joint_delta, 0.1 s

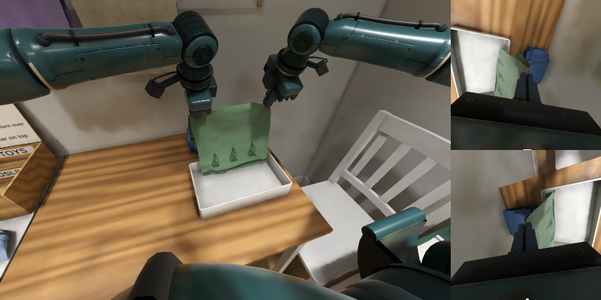R joints 118 60 -106 104 86 -75 -45, 530 -299 1058, 46 -1 -89, -89 0 -46, 3. L joints 108 0 -93 77 81 -85 -12, 530 -79 1057, 47 0 -88, 88 0 47, 2. Torso joints 362. Base. Head -18 42. Camera 109 -26 1297, 71 -23 -67, -31 -95 0

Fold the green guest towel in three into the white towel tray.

R493513495524501496509502 L488504500522506495517498 B500500500 E501500
